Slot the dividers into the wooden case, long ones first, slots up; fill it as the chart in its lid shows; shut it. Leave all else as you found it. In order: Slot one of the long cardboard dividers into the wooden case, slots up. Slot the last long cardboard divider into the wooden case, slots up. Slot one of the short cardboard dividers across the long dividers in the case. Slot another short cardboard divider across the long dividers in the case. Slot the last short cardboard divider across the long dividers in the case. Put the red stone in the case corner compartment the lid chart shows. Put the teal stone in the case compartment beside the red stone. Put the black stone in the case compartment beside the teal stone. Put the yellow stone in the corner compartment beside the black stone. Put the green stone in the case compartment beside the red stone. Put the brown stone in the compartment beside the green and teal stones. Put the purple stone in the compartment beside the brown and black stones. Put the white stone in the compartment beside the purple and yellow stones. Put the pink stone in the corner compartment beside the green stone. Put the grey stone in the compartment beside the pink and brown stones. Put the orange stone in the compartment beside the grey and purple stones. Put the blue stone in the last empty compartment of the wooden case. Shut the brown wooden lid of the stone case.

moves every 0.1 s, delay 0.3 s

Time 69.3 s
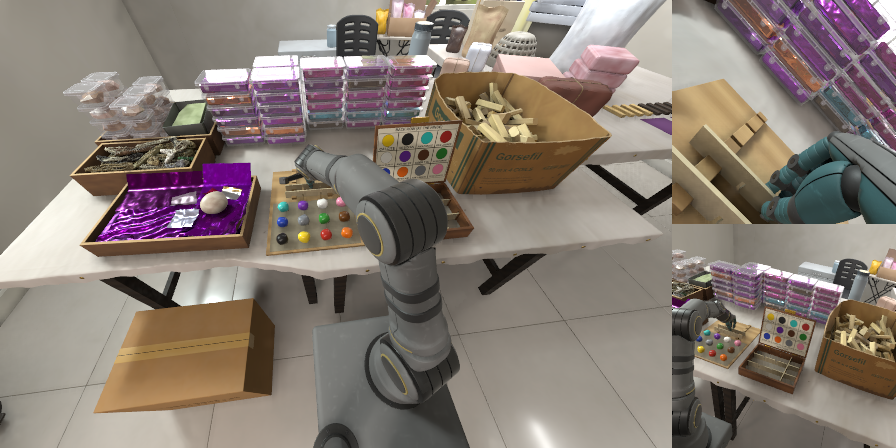C551 R479621391499599512489488599000t513533605i521545606m506546605e520551295

R501492500
R501483500
R502471500501495500500t507537474
R504463498500489500500
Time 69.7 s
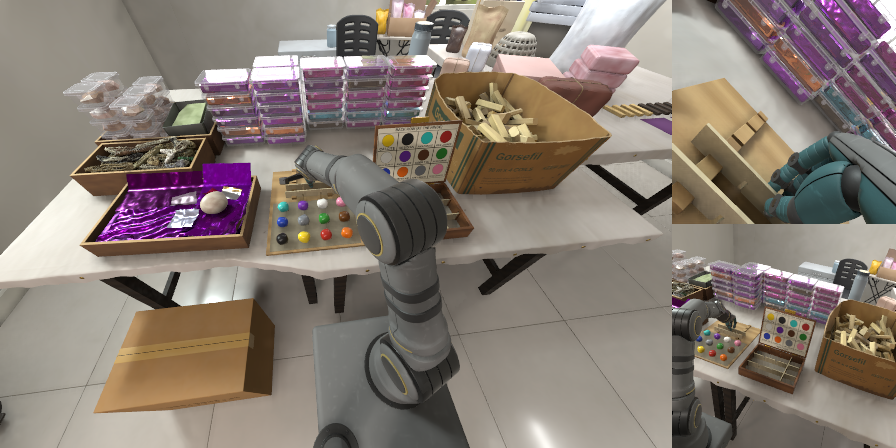C552 R482625389499599511490489599000t512536604i520545605m504545605e522555292

R512462491500482500500
R522466482500477500500
R532477474500475500500
R538486469500474500500
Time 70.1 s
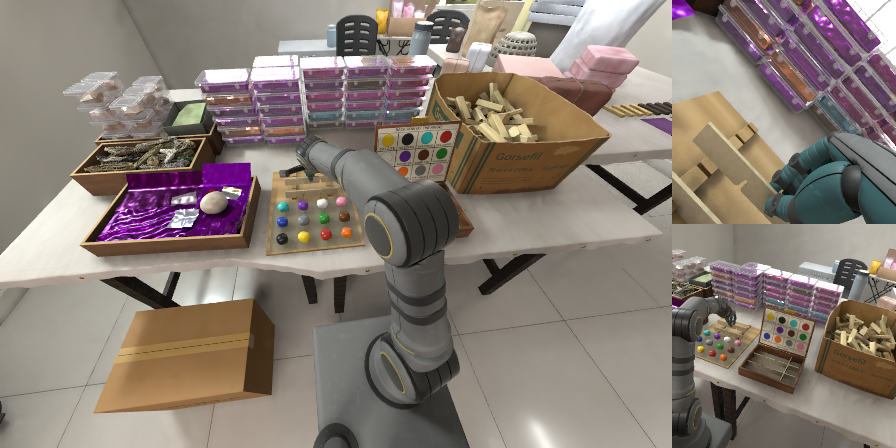C552 R482617388498599512484488598000t512537604i519545605m505546605e524554290

R541494466500474500500
R542497465500474500500
R543499465500474500500
R543499466500473500500
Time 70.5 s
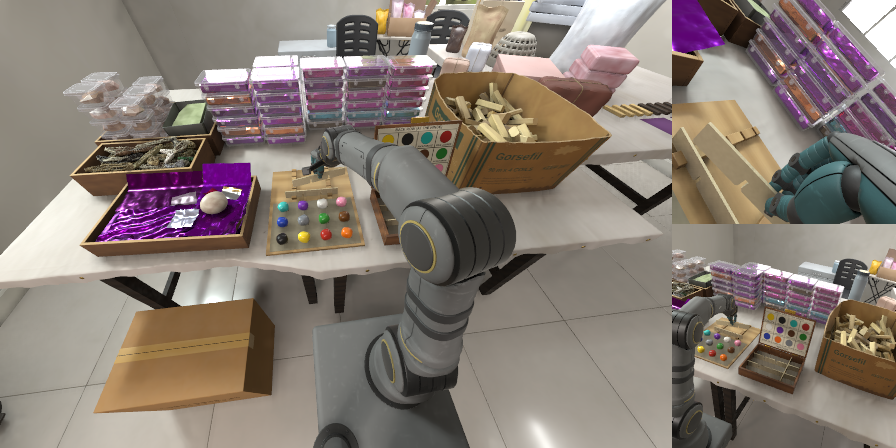C552 R490610382496599511463489592000t512537604i519545605m505546605e533550283

R544499467500473501500
R545498469500473501500
R548498472500473501500
R550498476500474501500
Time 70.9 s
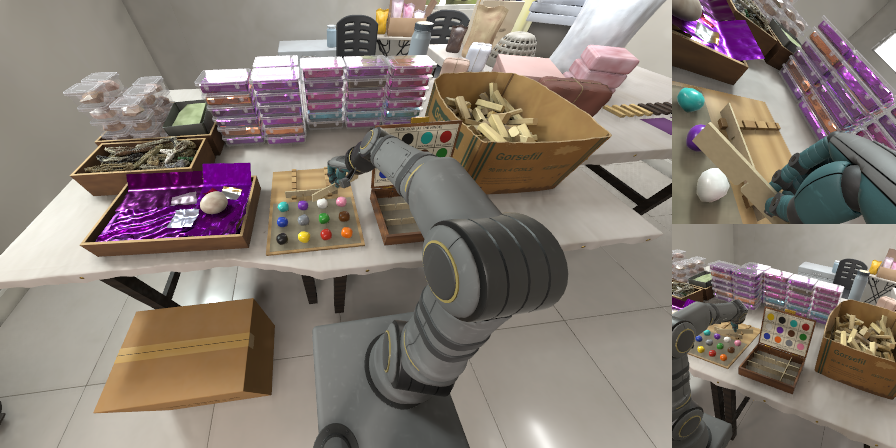C552 R504610370493599509437489577000t512537604i519545605m505546605e536548273

R552499481499474500500
R554500485499474500500
R555500490499473500500
R556500494499473500500
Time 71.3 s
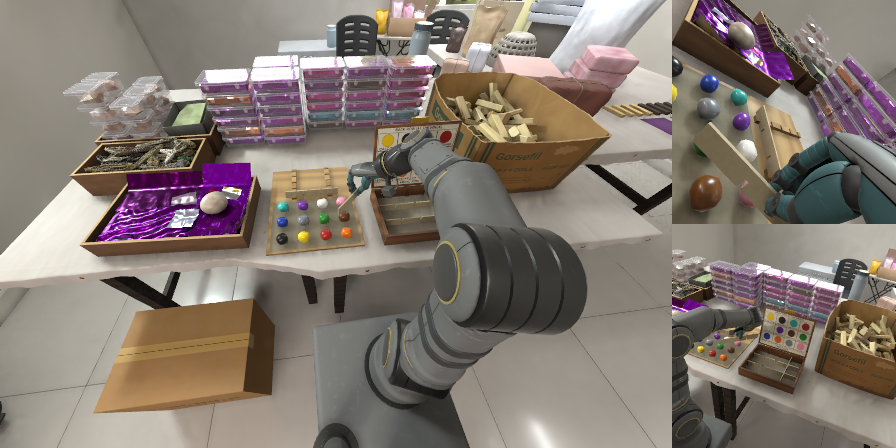C552 R518609361490599507418487556000t512537604i519545605m505546605e537547270

R556499499499474500500
R556500503499474500500
R556500506500474500500
R555500507500475500500
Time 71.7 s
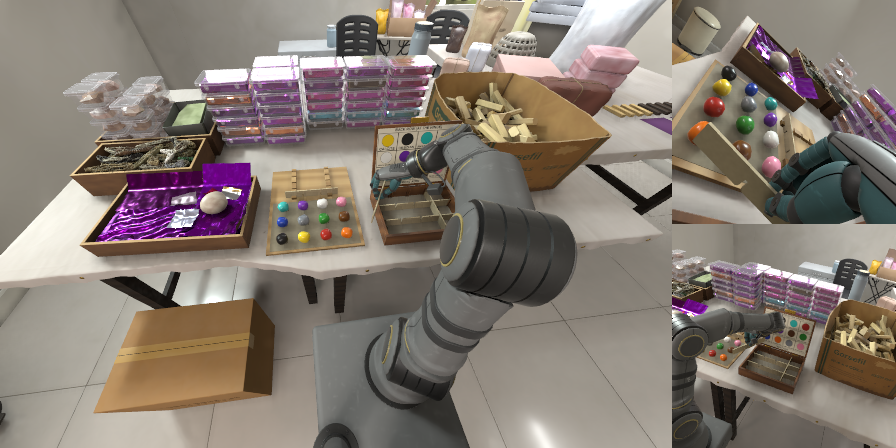C552 R535609358488599504406488531000t512537604i519545605m505546605e541549277

R552503507500477500500
R546506506500481499500t507536475i496480489m499481487
R535513504
R522517502
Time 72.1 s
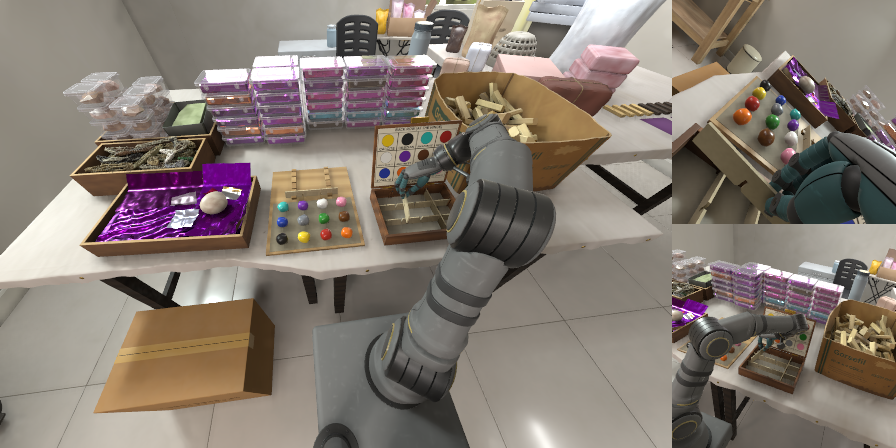C551 R550604362487599501401487503000t512537604i519545605m505546605e548550293

R511515500500498500500
hold
hold
hold
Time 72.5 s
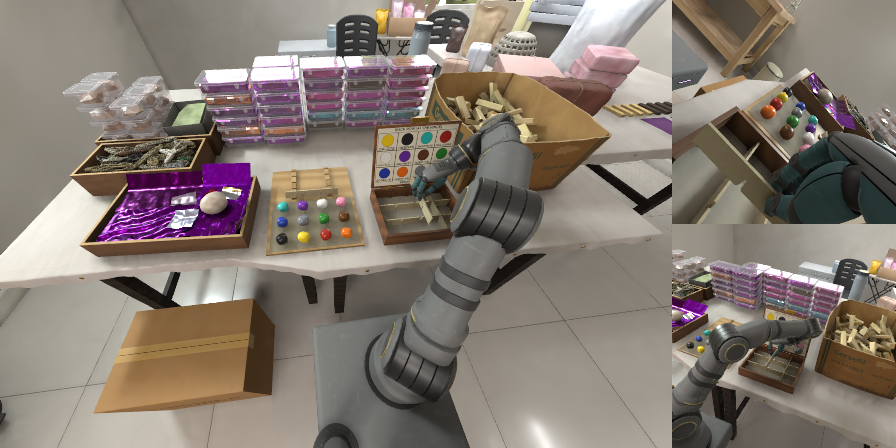C551 R560608363488599499401488490000t512536604i519545605m505545605e554556301

hold
R502502500498499500500
R503504499497498500500
R503507500496498500500
R502509500
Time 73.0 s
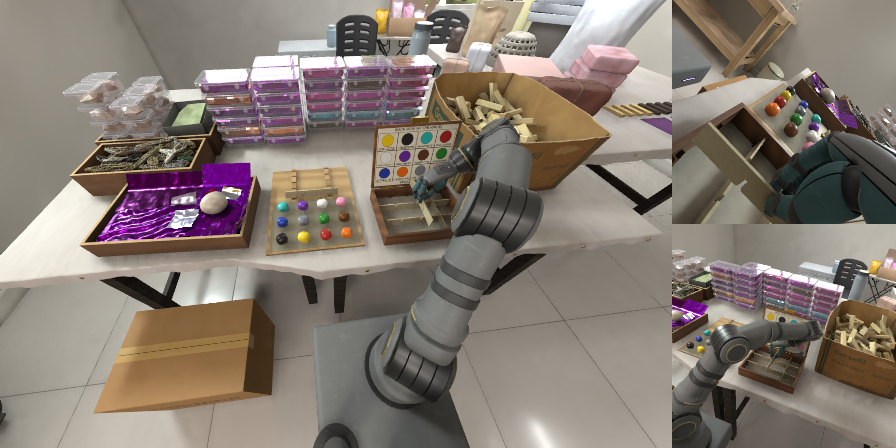C551 R561610363488599499401488490000t512536604i519545605m505545605e555557302

R501508501
hold
R500504501502500500500
R500504500505500500500
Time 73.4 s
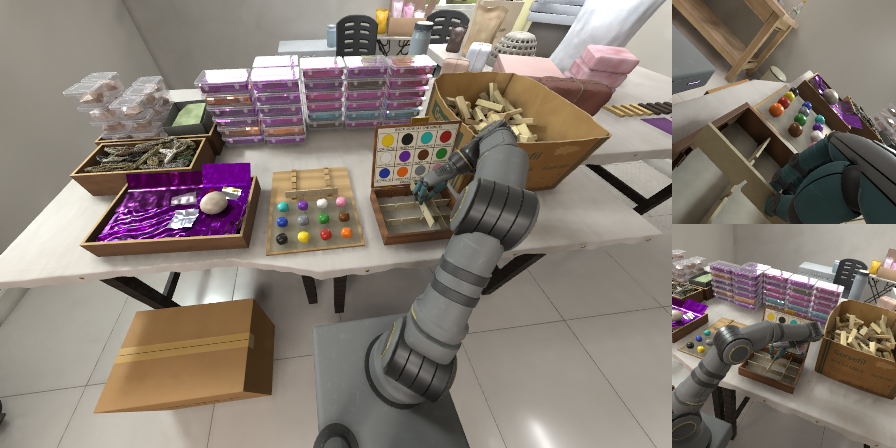C551 R562611363488599495401487488000t512536604i519545605m505545605e556558304

R500503499
hold
hold
hold
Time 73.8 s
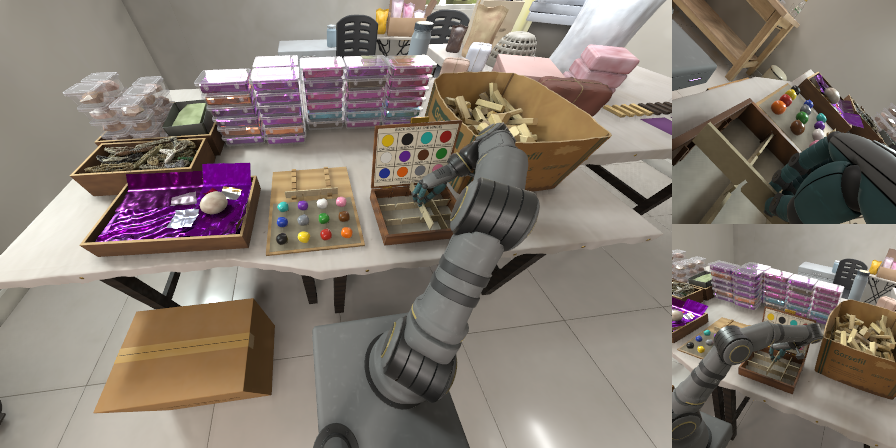C551 R562613363488599496402487488000t512536604i519545605m505545605e556558304

Rt506536476
R500500500
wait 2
R500501500
R500502500
R500505500
R500508500
